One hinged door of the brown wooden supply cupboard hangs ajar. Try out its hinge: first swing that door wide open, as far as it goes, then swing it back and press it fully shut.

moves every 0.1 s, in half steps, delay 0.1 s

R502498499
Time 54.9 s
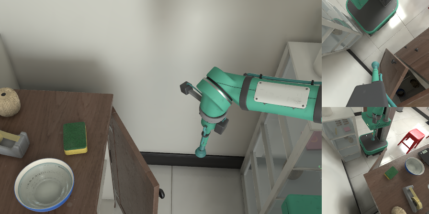C550 R536739408498600509445507417040e623645359

R493498498504488495500
R482498496508468487500
R474498492511454482500
R471498491513450481500
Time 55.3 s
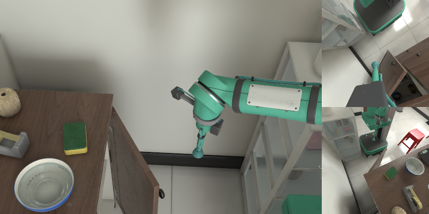C550 R534739407503599513459513410040e619645359

R471496491513450481500
R472498493513450481500
R472498493511450482500
R472498493511450482500
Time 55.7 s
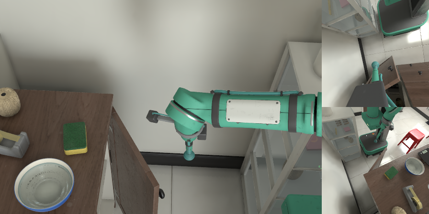C550 R527739405511596525499526403040e610645359

R471498491514450482500
R473498490514452482500
R474496492511452482500
R472496493511450482500
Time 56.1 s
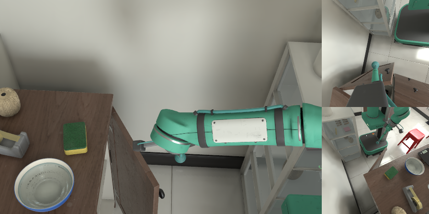C550 R521739403513591539538532413040e603645356

R472498493513450481500
R471498491513450481500
R471498491513450481500
R472496493511450482500
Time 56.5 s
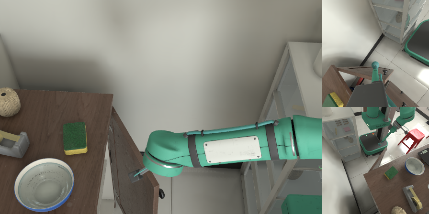C550 R514739401509585551572530437040e599645353

R472498493511452482500
R472498493514452482500
R473498490513450481500
R473496490511450482500
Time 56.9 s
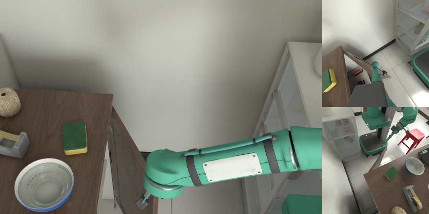C550 R508739399500579561593522471040e598645350

R472498493511450482500
R472498493513450481500
R472498493513450481500
R472498493511450482500
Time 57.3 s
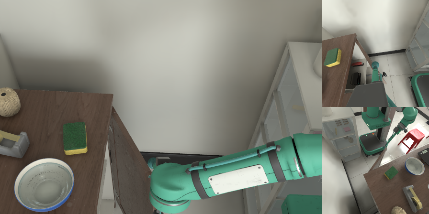C550 R501739397487574566599508510040e599644348

R472496493511450482500
R471496491513452481500
R471498491513452481500
R472498493511450482500
